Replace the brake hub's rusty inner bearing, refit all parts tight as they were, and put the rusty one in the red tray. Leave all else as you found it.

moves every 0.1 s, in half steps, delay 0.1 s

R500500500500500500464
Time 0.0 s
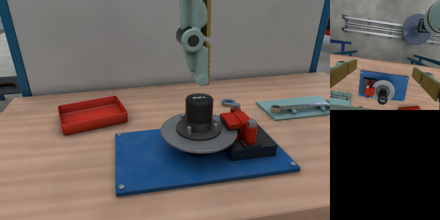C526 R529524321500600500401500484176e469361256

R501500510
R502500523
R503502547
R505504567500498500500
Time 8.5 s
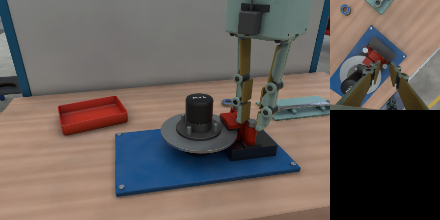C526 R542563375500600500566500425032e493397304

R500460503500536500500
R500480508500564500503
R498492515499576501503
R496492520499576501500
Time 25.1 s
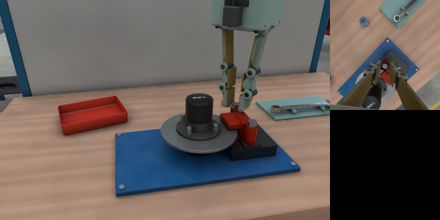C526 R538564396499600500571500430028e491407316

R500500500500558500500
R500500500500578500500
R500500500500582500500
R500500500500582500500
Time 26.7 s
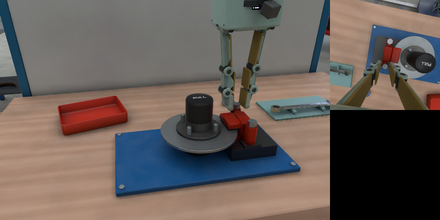C526 R539564396500600500400500494028e491407316

R500500500500582500500
R500500500500582500500
R500500500500582500500
R500500500500582500500
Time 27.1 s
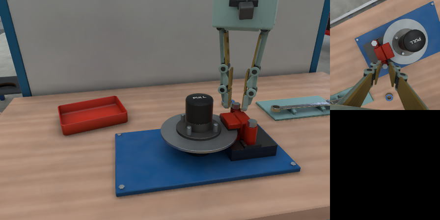C526 R539564396500600500415500553028e490406316

R500500500500582500500
R500500500500582500500
R500500500500582500500
R500500500500582500500
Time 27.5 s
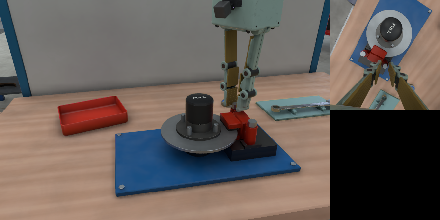C526 R539564396500600500461500592028e490407316

R500502500500582500500
R500500500500582500500
R500500500500582500500
R500500500500582500500
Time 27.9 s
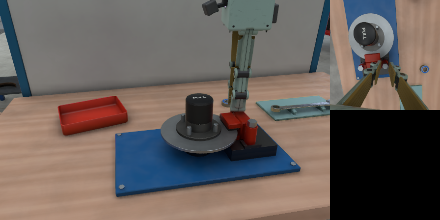C526 R539564396500600500522500597028e491407316

R500500500500582500500
R500500500500582500500
R500500500500582500500
R500500500500582500500
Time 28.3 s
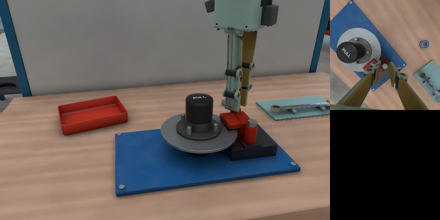C526 R539564396500600500575500566028e491407316

R500500500500578500500
R500500500500552500500
hold
hold
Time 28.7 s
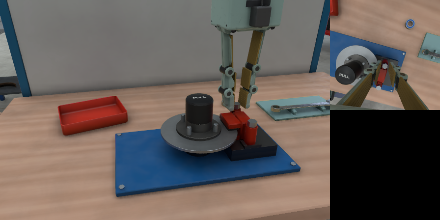C526 R539564396500600500597500526028e491407316

hold
R500500500500500500472
hold
hold
hold
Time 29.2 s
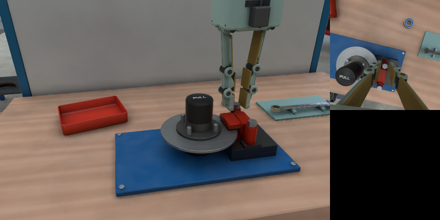C526 R539564396500600500597500526018e491407316

hold
hold
hold
hold
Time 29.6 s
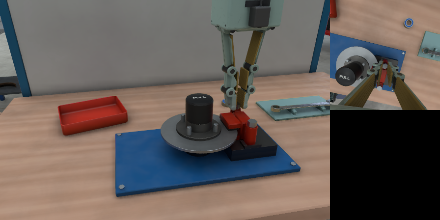C526 R539564396500600500597500526015e491407316

R500500500500484500500
R500500500500452500500
R500498500500428500500
R500498500500418500500
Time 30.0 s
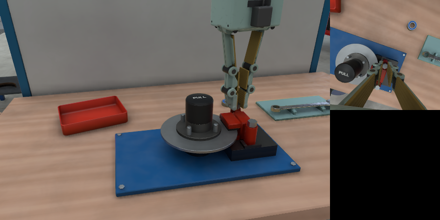C526 R539564396500600500588500548015e491407316

R500498500500418500500
R500498500500418500500
R500498500500418500500
R500498500500418500500
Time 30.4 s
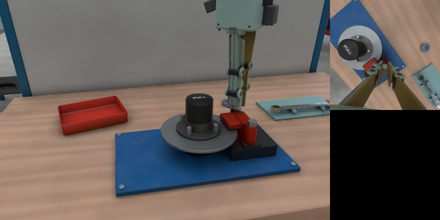C526 R539564396500600500544500590015e491407316

R500498500500418500500
R500498500500418500500
R500498500500418500500
R500498500500418500500
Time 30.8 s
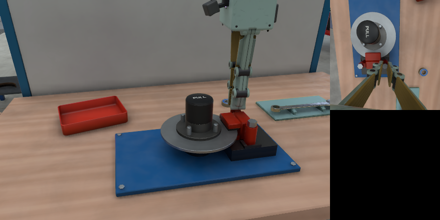C526 R539564396500600500484500599015e490407316

R500498500500418500500
R500498500500418500500
R500498500500418500500
R500498500500418500500
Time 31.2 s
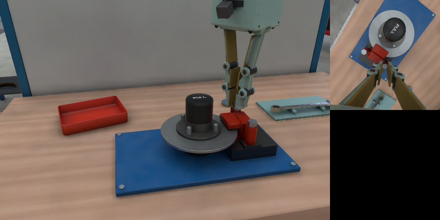C526 R539564396500600500429500571015e490406316

R500498500500416500500
R500498500500418500500
R500498500500418500500
R500498500500418500500
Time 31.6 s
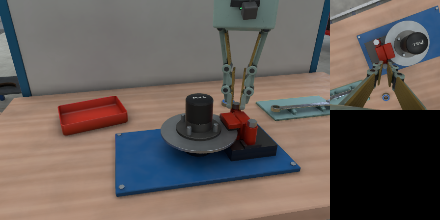C526 R539564396500600500401500516015e490406316

R500498500500418500500
R500498500499418501500
R500498500500418500500
R500498500500418500500
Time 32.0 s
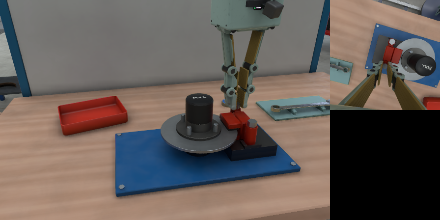C526 R538564396500600500410500456015e491406316

R501498499499418501500
R501498499500418500500
R500498500500418500500
R500498500500418500500
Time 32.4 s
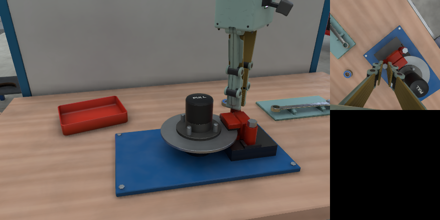C526 R538564396500600500452500412015e491406316

R500498500500418500500
R500498500500418500500
R500498500500418500500
R500498500500416500500
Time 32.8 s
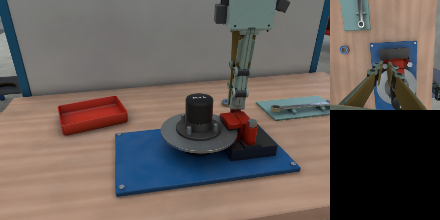C526 R538564396500600500512500401015e491407316

R500498500500418500500
R500498500500418500500
R500498500500440500500
R500498500500472500500
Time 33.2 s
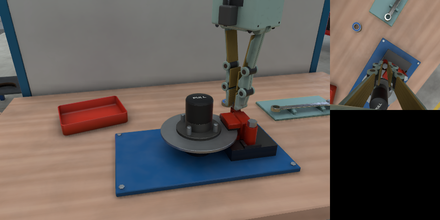C526 R538564396500600500567500425015e491407316

hold
hold
hold
hold
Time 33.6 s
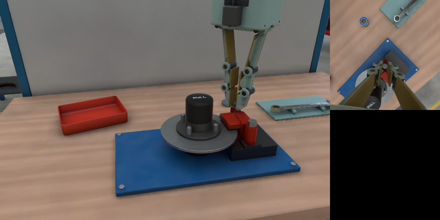C526 R538564396500600500571500430015e491407316

hold
hold
R500498500500500500513
hold
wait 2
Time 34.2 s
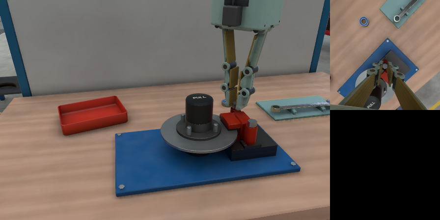C526 R538564396500600500571500430027e491406316

hold
R500500500
R500500500500508500500
R500500500500538500500
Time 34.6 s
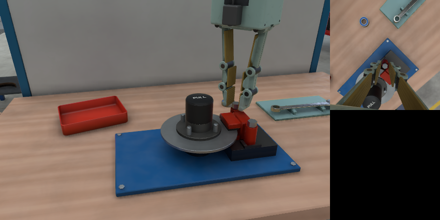C526 R538564396500600500569500428028e491406316

R500500500500568500500
R500500500500582500500
R500500500500582500500
R500500500500582500500
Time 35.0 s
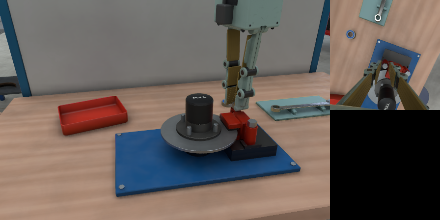C526 R538564396500600500521500402028e491406316

R500500500500582500500
R500500500500582500500
R500500500500582500500
R500500500500582500500
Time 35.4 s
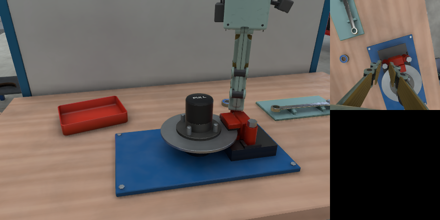C526 R539564396500600500460500408028e491406316

R500500500499582501500
R500500500499582501500
R500500500500582500500
R500500500500582500500
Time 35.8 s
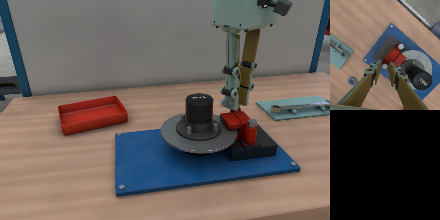C526 R539564396500600500414500448028e491406316

R500500500500582500500
R500500500500582500500
R500500500500582500500
R500500500500582500500
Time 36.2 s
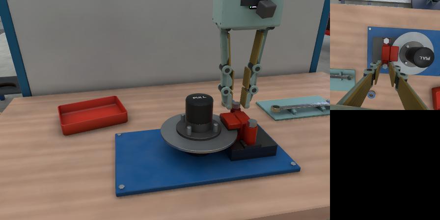C526 R538564396500600501400500508028e491406316

R500500500500582500500
R500500500500582500500
R500500500500582500500
R500500500500582500500
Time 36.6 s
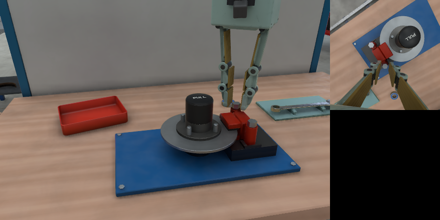C526 R539564396500600500423500564028e490406316

R500500500500582500500
R500500500500582500500
R500500500499582501500
R500498500500582500500
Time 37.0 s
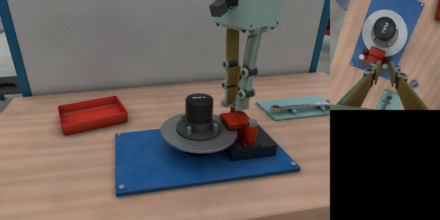C526 R539564396500600500475500597028e490406316

R500500500500582500500
R499500501500582500500
R500500500500582500500
R500502500500582500500
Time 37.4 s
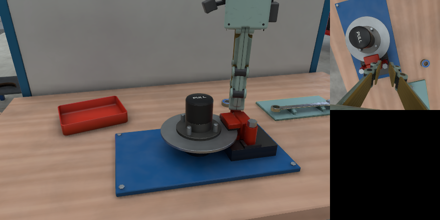C526 R539564396500600500536500593028e490406316

R500500500500582500500
R500500500500582500500
R500500500500582500500
R500500500500582500500
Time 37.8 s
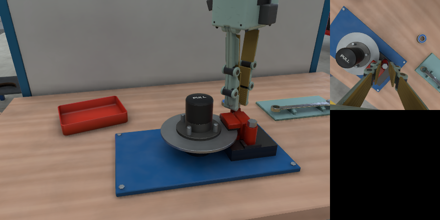C526 R539564396500600500583500555028e490406316

R500500500500568500500
R500500500500538500500
hold
hold
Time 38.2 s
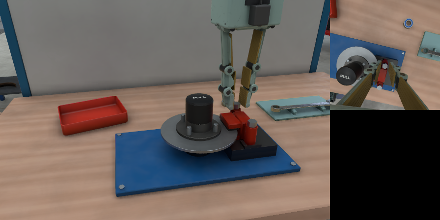C526 R539564396500600500597500525028e490407316

hold
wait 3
R500502500
hold
hold
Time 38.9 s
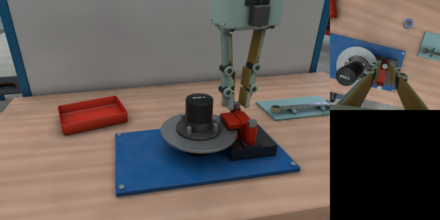C526 R539564396500600500597500526028e491407316

hold
R500500500500500500472
hold
hold
hold
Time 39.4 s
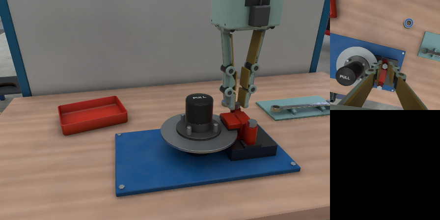C526 R539564396500600500597500526016e491407316

hold
hold
hold
hold
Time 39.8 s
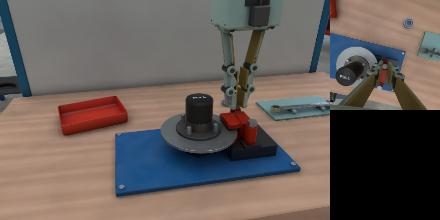C526 R539564396500600500597500526015e491407316

R500500500500486500500
R500500500500456500500
R500500500500430500500
R500500500500418500500
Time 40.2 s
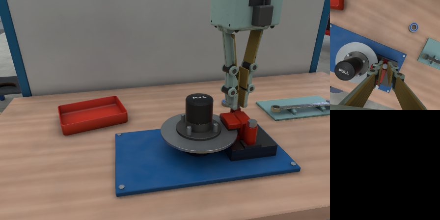C526 R539564396500600500585500553015e490407316

R500500500500418500500
R500500500500418500500
R500500500500418500500
R500500500500418500500
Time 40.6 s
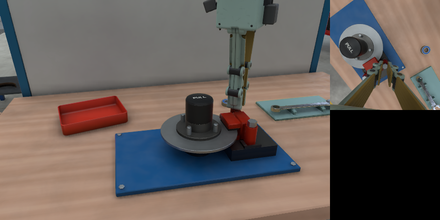C526 R539564396500600500538500592015e490406316

R500500500500418500500
R500500500500418500500
R500500500500418500500
R500500500500418500500
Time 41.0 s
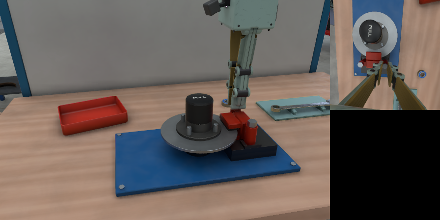C526 R539564396500600500478500597015e490406316

R500500500500418500500
R500500500500418500500
R500500500500418500500
R500500500500418500500
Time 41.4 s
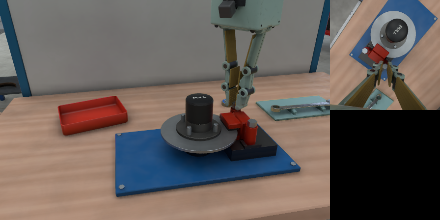C526 R539564396500600500425500566015e490406316

R500500500500416500500
R500500500500416500500
R500500500500418500500
R500500500500420500500
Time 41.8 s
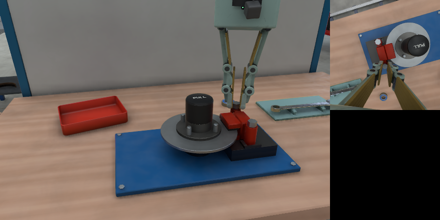C526 R539564396500600500400500510015e491406316

R500500500500418500500
R500500500500418500500
R500500500500418500500
R500498500500418500500
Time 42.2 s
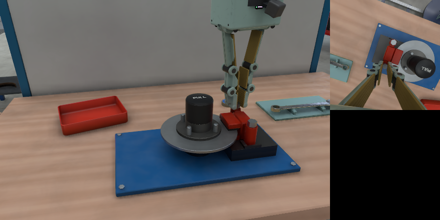C526 R538564396500600500413500451015e491406316

R500498500500418500500
R500500500500418500500
R500500500500418500500
R500500500500418500500
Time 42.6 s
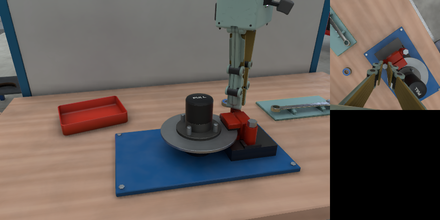C526 R538564396500600500458500409015e491406316

R500498500500418500500
R500500500500418500500
R500500500500418500500
R500500500500418500500
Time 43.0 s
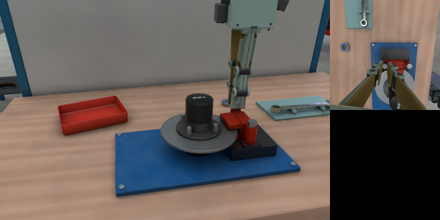C526 R539564396500600500519500402015e491407316

R500500500500418500500
R500500500500418500500
R500500500500436500500
R500500500500468500500
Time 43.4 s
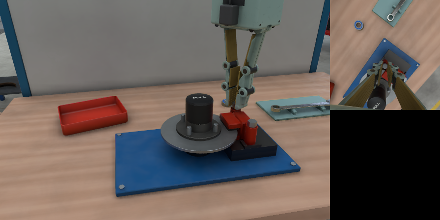C526 R539564396500600500569500427015e491407316

hold
hold
R500498500500502500513
hold
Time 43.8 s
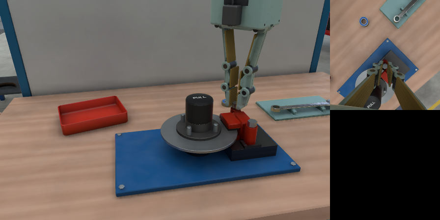C526 R539564396500600500571500429015e490407316

hold
hold
R500500500500506500500
R500500500500534500500
